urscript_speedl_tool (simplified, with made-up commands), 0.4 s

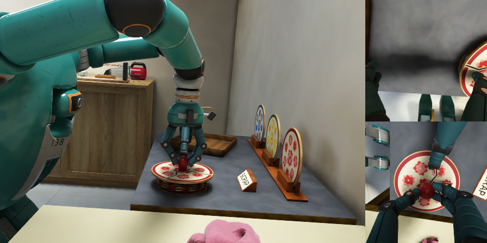R 17 268 838, 0 100 1, 97 0 24, 21, tips 0 -19 145, 12 19 146, -12 18 146. L 23 293 986, 0 100 5, -4 5 -100, 126, tips 0 95 132, 12 -94 134, -12 -94 134. Base. Camera 338, 1 20 98, 100 -6 0

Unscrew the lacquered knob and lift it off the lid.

right: speedl(in_tool([-0.002, 0.002, 0.005, 0.00, 0.02, -2.06]), a=5)
right: rq_move(243)
right: set_thumb([0.000, 0.000, 0.000])
right: set_index([0.000, -0.003, 0.001])
right: set_middle([0.000, 0.000, 0.000])
left: speedl(in_tool([0.000, 0.000, 0.000, 0.00, 0.00, 0.00]), a=5)
left: rq_move(0)
left: set_thumb([0.000, 0.000, 0.000])
left: set_index([0.000, 0.000, 0.000])
left: set_middle([0.000, 0.000, 0.000])
set_base([0.000, 0.000, 0.000])
